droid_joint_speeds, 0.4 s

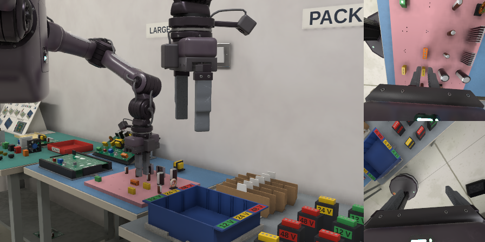R joints -3 126 -1 114 -69 31 120, 389 -425 321, 0 0 -100, 0 -100 0, 110. L joints 76 47 -104 107 -69 -16 91, 399 191 53, 0 1 -100, 84 54 0, 17. Torso joints 808. Base. Camera 230 -999 409, 24 96 -16, 97 -24 0

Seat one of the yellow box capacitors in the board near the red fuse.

[0.01, 0.00, 0.00, 0.00, 0.00, 0.01, 0.00, 0.00, -0.03, -0.18, -0.03, -0.17, 0.05, 0.01, 0.02, 0.78, -0.003, 0.000, 0.000, 0.000]
